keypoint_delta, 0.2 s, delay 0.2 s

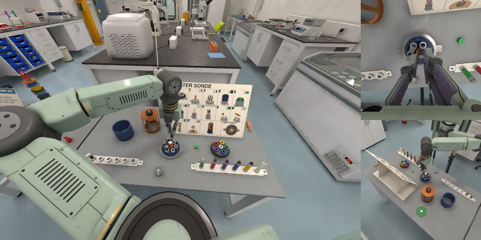R -41 444 375, -1 100 0, 98 1 -18, 12. Base. Camera 581, 0 71 71, 100 0 0

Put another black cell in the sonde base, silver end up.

R504536501515500498492499503 B500500500
